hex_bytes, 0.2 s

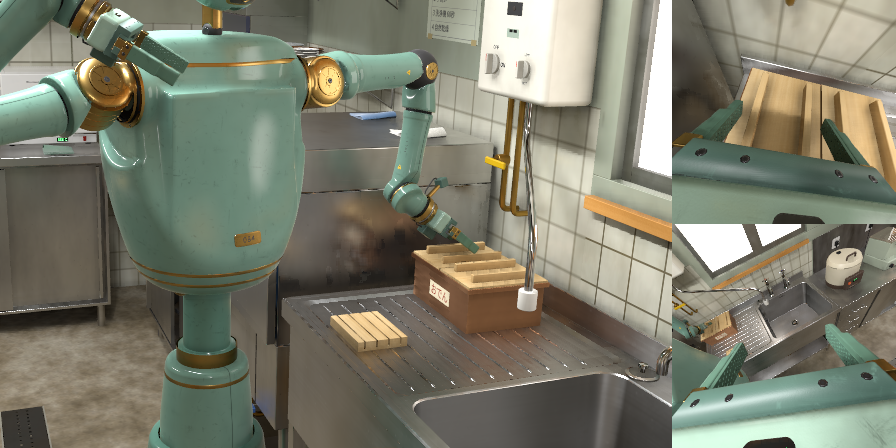R -231 138 1322, 86 51 6, 5 4 -100, 110. L 332 609 2103, 74 61 28, 36 -1 -93, 110. Base. Camera 1656, 1 26 96, 100 -4 0

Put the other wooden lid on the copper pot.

80080080080080080000080980B64380080080000E800800800
